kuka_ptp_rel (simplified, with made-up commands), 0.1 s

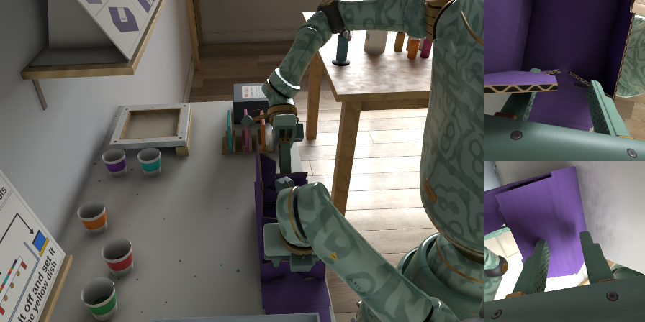R joints 84 52 -99 109 126 -38 42, 448 -84 864, 1 78 -62, 0 -62 -78, 35. L joints 39 29 -25 111 112 -135 5, 457 159 860, 0 -39 -92, -100 0 -1, 53. Torso joints 273. Base. Camera 537 652 1456, 1 -80 -60, -100 2 -4

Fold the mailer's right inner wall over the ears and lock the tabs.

R: PTP_REL {A1 4.14, A2 -2.13, A3 -3.63, A4 1.48, A5 -6.57, A6 0.41, A7 8.67}
R: GRIP(36.0)
L: PTP_REL {A1 0.12, A2 0.00, A3 -0.25, A4 0.22, A5 0.01, A6 -0.04, A7 0.37}
L: GRIP(54.0)
